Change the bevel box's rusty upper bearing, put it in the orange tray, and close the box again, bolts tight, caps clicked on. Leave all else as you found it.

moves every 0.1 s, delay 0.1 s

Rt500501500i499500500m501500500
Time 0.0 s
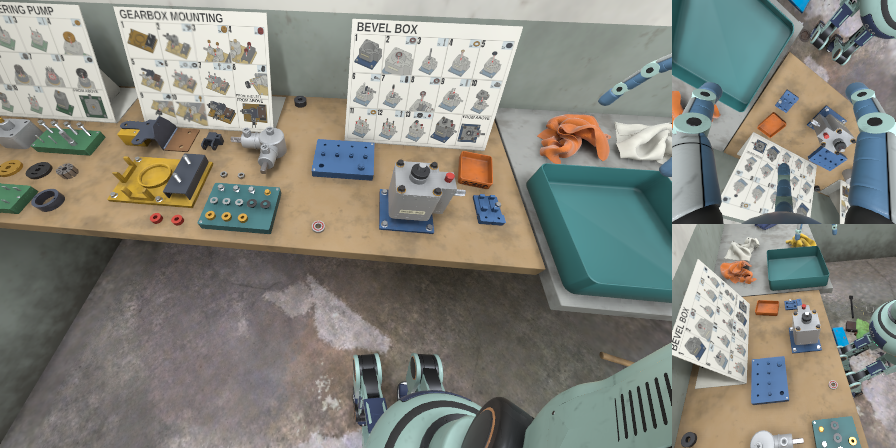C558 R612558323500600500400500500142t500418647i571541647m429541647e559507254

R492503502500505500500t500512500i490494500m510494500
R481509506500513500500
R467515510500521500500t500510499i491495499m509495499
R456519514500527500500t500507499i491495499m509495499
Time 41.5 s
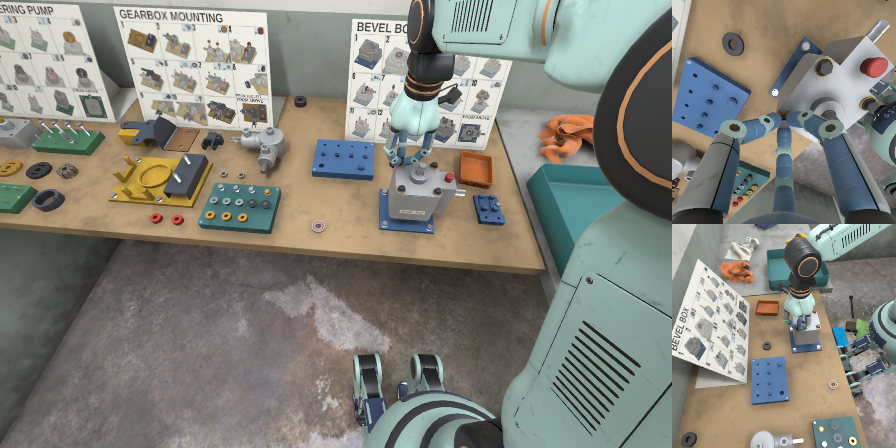C558 R535602355500600500496500400009t500487647i512505648m490506647e546514272

R500494500500532500500t500497499i503501499m498502499
R500490499500546500500
R500489498500554500500t500499500i501501500m497501500
R499491497500557500500i500501500
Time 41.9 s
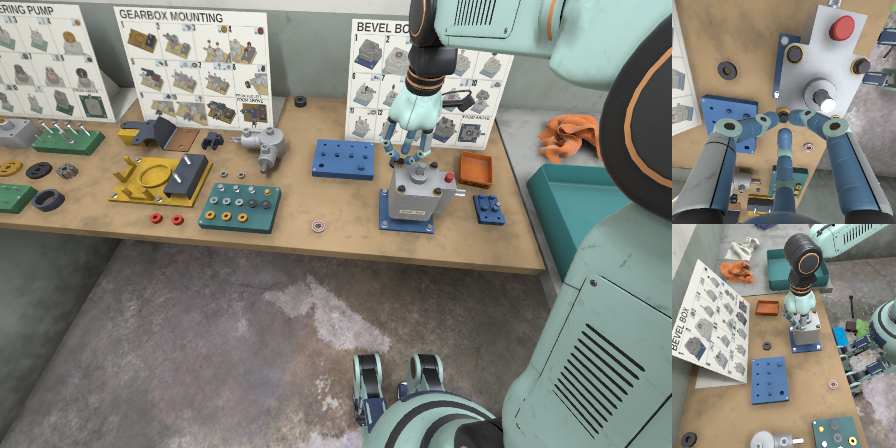C558 R535599354500600500438500421014t500485646i515506647m488508646e547513271

R499492496500559501500i499501500
R499494494499559501500i499501500
R500496491499559500500
R499498488499559500500
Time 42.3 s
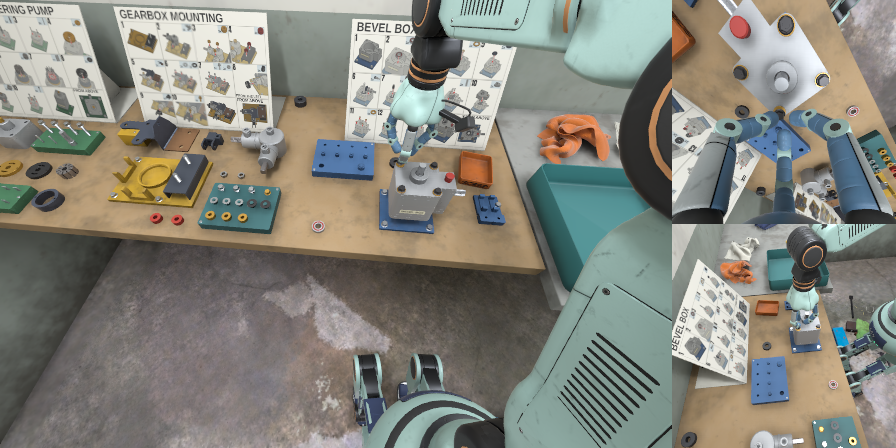C558 R534596352500600500400500498015t500484647i514508647m486508647e547512268

R499499486500558500500
R499499484500559500500
R498500483500559500500
R498500484500558501500
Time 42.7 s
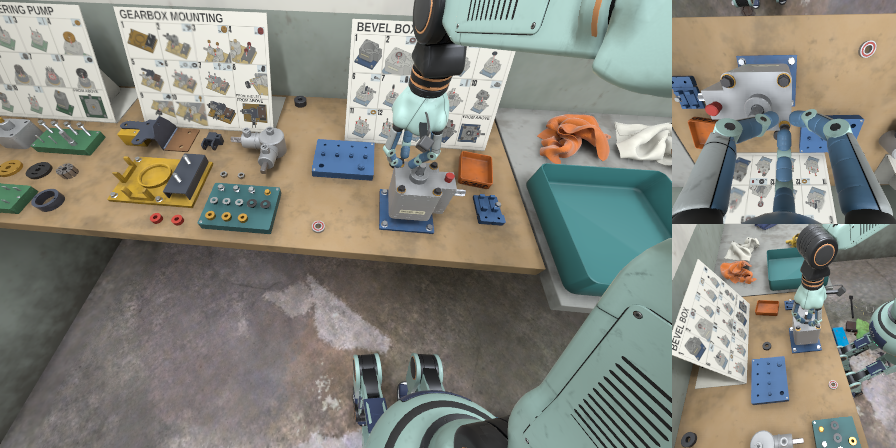C558 R534596345500600501434500575015t500484647i514508647m486508647e547509262

R498500484499559501500
R499501486499559500500
R499502488499558500500
R499503491500558500500
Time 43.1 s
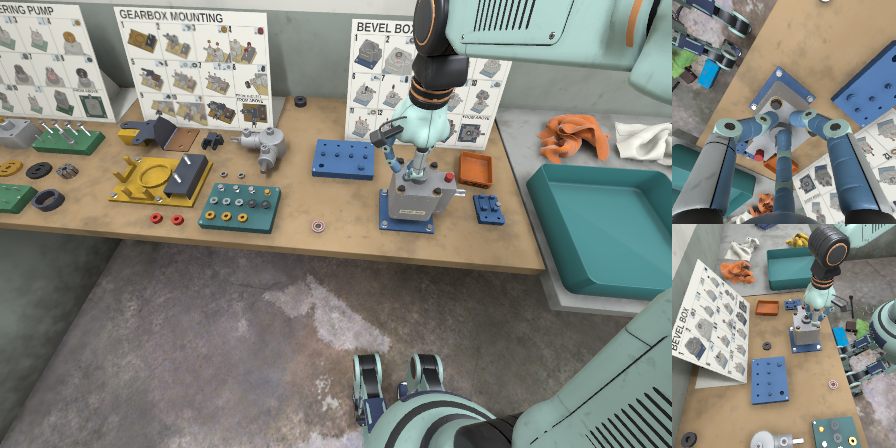C558 R533596339500600500515500599015t500484647i514508647m486508647e548507257

R499505492500559500500
R500508495500559500500
R500510497500558501500
R500510499500558501500
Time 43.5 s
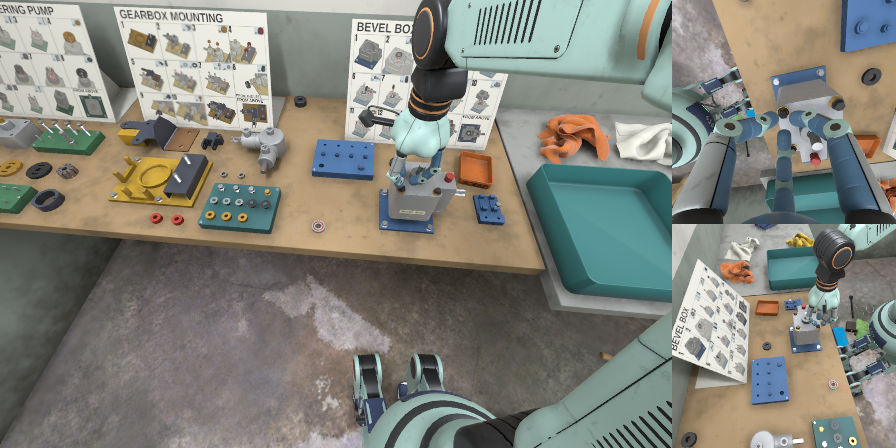C558 R533599336500600500586500551015t500484647i514508647m486508647e548507256

R500510499500559500500
R500509500500559500500
R500507500500556500500
R500505500500549500500
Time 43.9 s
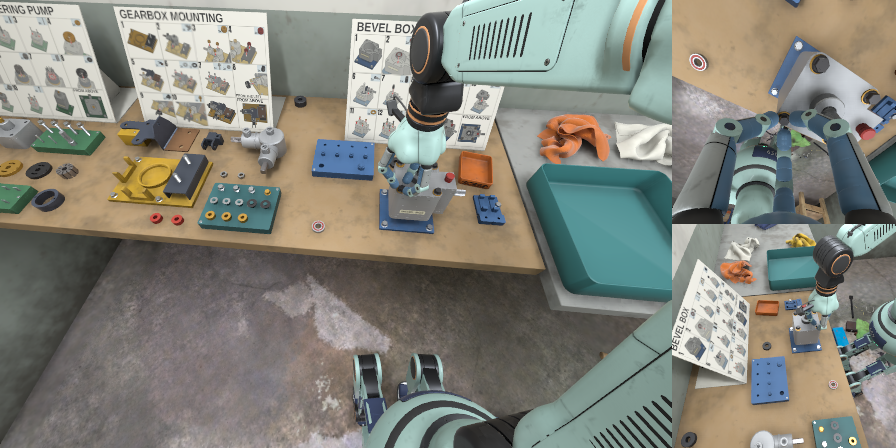C558 R533603336500600500595500467015t500484647i514508647m486508647e548507257

R499504500500538500500
R500503500500521500500
R500501500
hold
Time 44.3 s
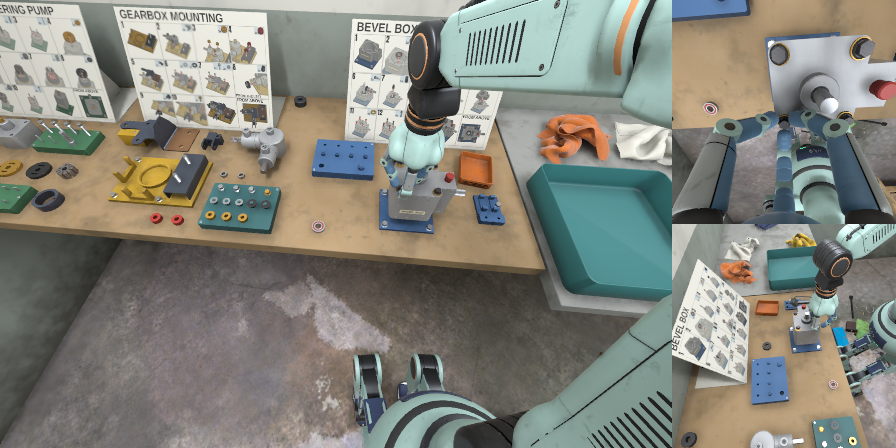C558 R533604336500600500577500436015t500484647i513507647m486508647e548508257

hold
R500500500500499500500t500505500i495498500m504497500
R500500500500498500500
R500500500500498500500t500505500i495497500m504497500
R500500500500496500500t500501499i498499499m501499499
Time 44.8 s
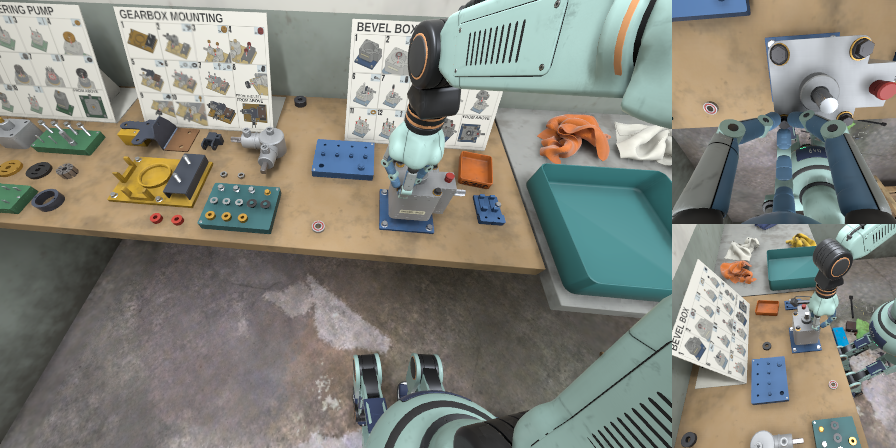C558 R533604336500600500578500438009t500487647i511506647m489506647e548508257

R500501500500488500500t500508496i489494494m510494494
R500501500500480500500t500515492i481489487m519490488
R500500500500476500500t500519489i476485482m524487483
R500500500500476500500
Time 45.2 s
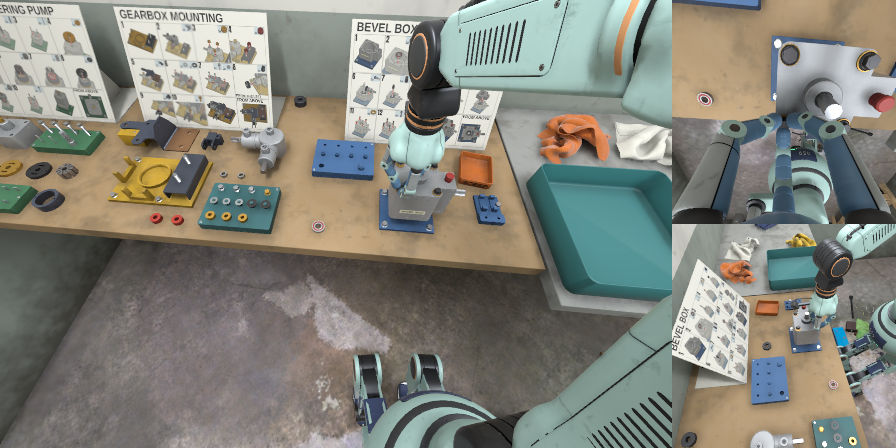C558 R533604336500600500590500456006t500489646i509506647m490505646e548508257

R500500500500476500500i478485483
R500500499500476500500
R500500499500476500500m523489483
R500500500500477500500
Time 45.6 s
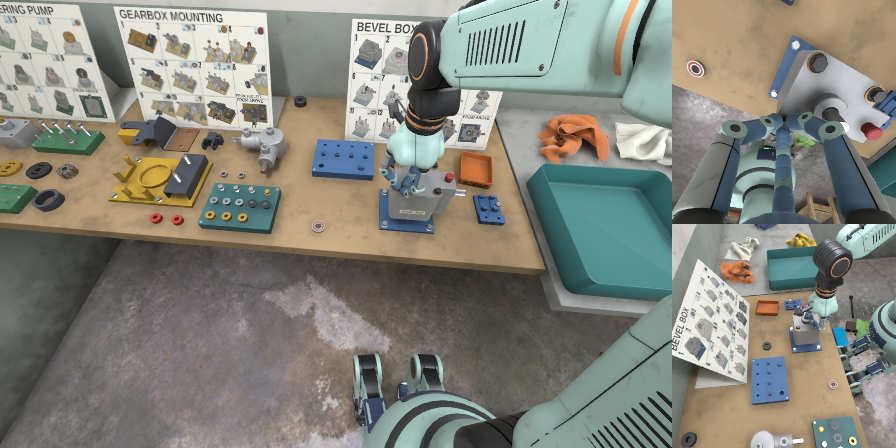C558 R533604336500600500600500491006t500489646i509506646m490505646e548507257

R500500500500486500500
hold
hold
R500499500500477500500t500517490i479485484m522490485
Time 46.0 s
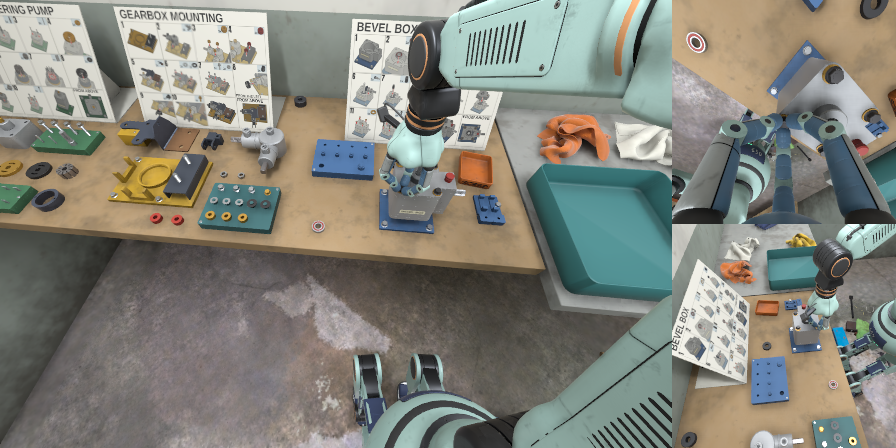C558 R533604336500600500600500508006t500489646i509506646m490505646e548507257

R500499500500454500500t500516491i481486486m520491487
R500499500500446500500t500515492i482487487m519492488
R500499500500445500500t500514492i483488488m518492489
R500500500500445500500
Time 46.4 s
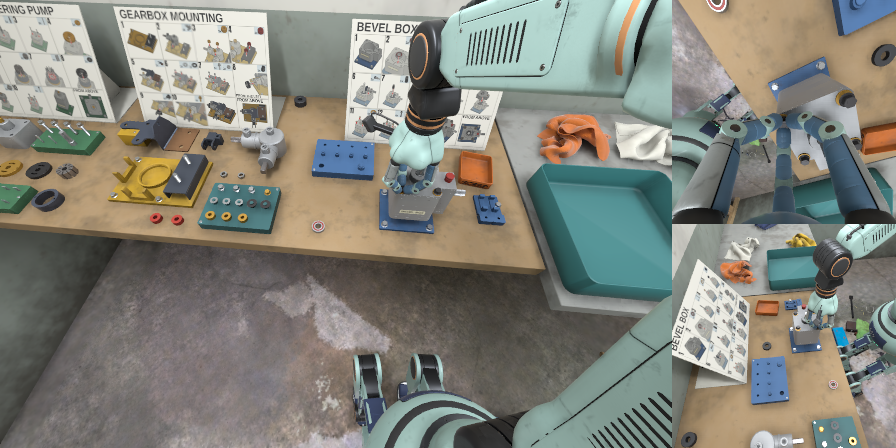C558 R533604336500600500575500566006t500489646i509506646m490505646e548507257

R500500500500445500500t500513493i484488489m517492490
R500499500500445500500t500512494i485489490m516493491
R500499500500445500500
R500500500500444499500t500512493
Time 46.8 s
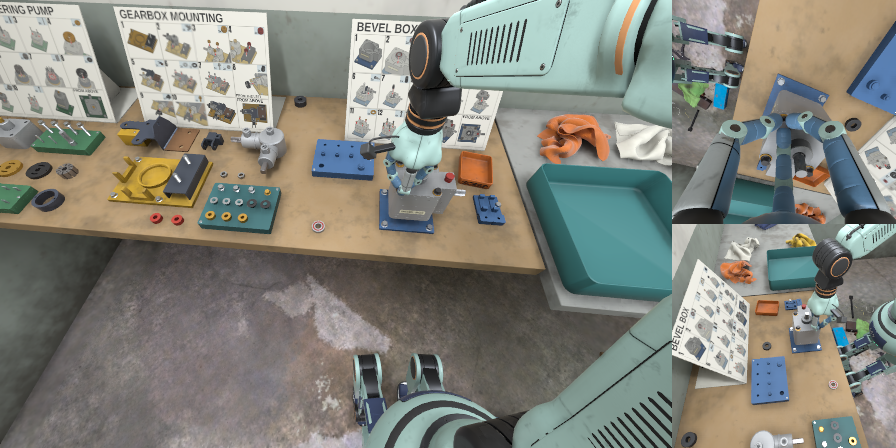C558 R533604336499600500502500600006t500489646i510506647m490505646e548508257

R500500500500445499500
R500500500500445500500
R500500500500445500500
R500499500500444500500
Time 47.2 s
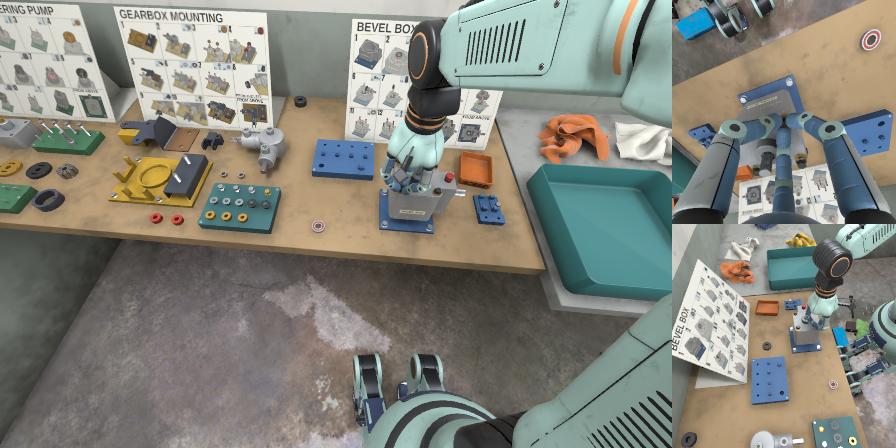C558 R533604336500600500427500569006t500489646i510506647m490505646e548508257

R500500500500445500500
R500500500500446500500
R500499500500445500500
R500500500500445500500
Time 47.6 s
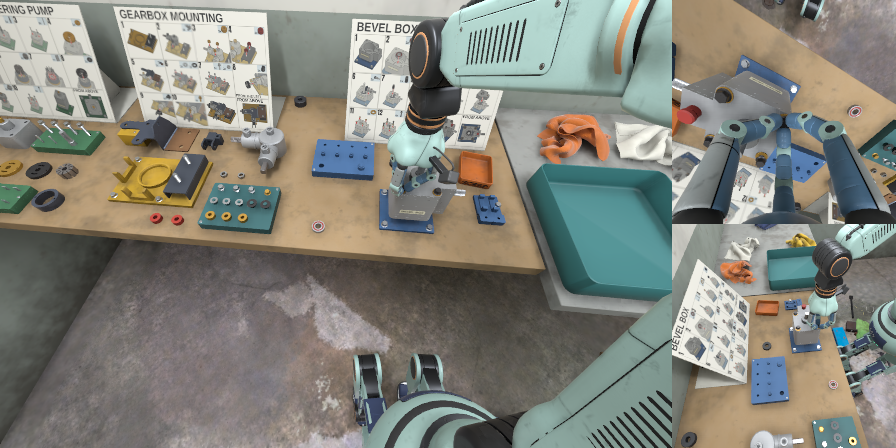C558 R533604336500600500400500493006t500489646i510506647m490505646e548508257

R500500500501445500500
R500499500501446500500
R500499500500445500500
R500500500500445500500
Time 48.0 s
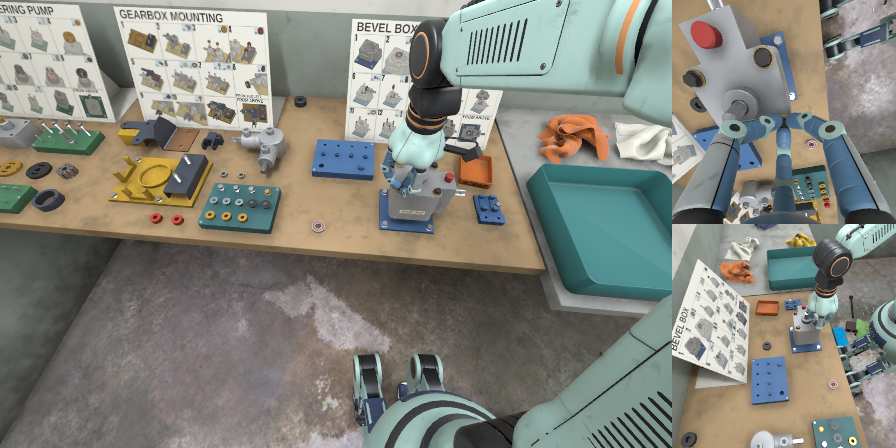C558 R533604336500600500437500422006t500489646i510506647m490505646e548508257

R500500500500448500500
R500500500501467500500i485488489
hold
R500500499500498500500
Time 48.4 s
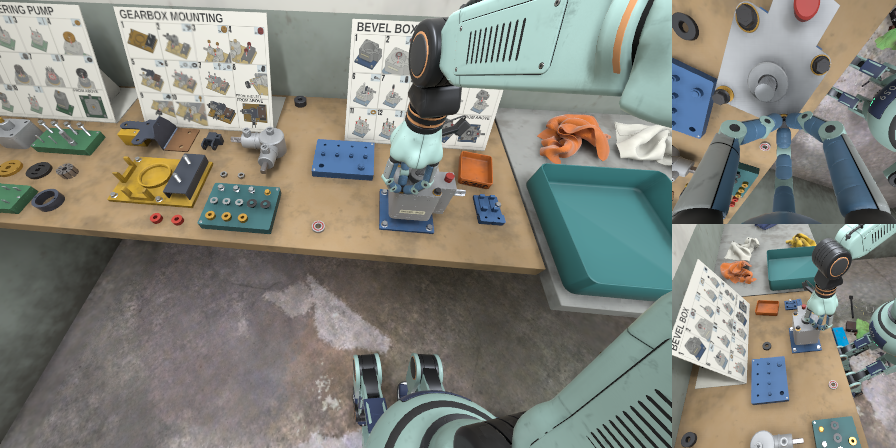C558 R533604336500600500492500400006t500489646i510506647m490505646e548507257

hold
R500499500500501500500t500510495i489491492m512495493
R500499500500502500500t500503499i496497498m504498498
R500498500500508500500t500499500i501501500m499501500
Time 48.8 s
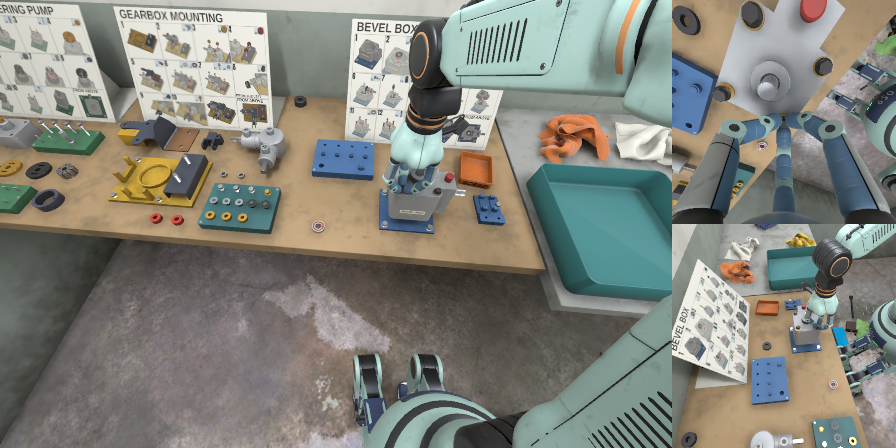C558 R533604336500600500492500400007t500488646i510505647m490505646e548508257

R500497500500528500500t500497500i502502500m497502500
R500497500500548500500
R500499500500557500500i501501500
R500500500500558500500i502501500
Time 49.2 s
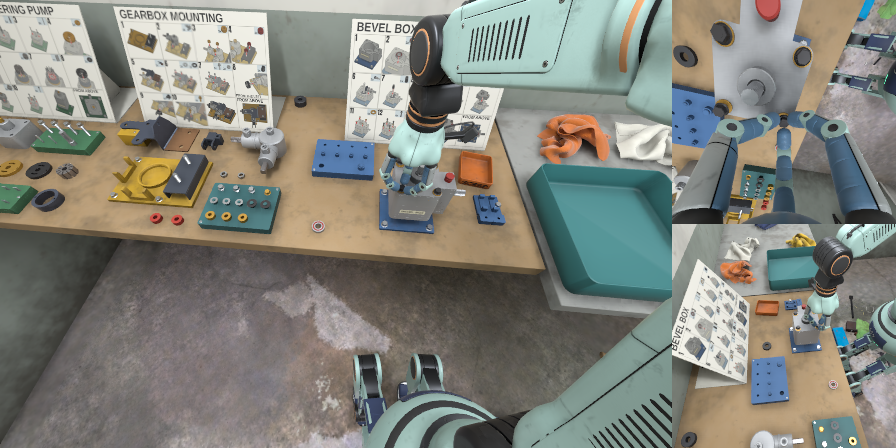C558 R533603336500600500444500417013t500485646i512507647m487507646e548507257

R500500500500559500500
R500500500499560500500t500499500m499500500
R500500500499559500500
R500500500500560500500
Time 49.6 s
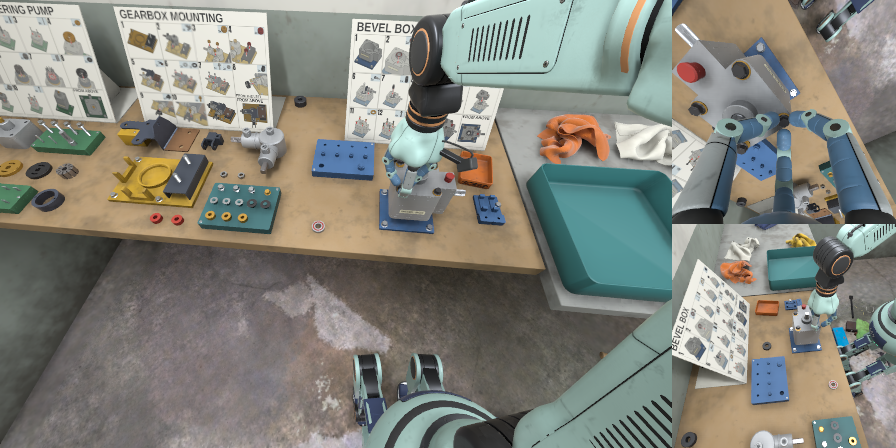C558 R533603336500600500400500491015t500485646i514508647m487507646e548507257

R500500500500559500500
R500500500500560500500
R500500500500559500500
R500500500500560500500
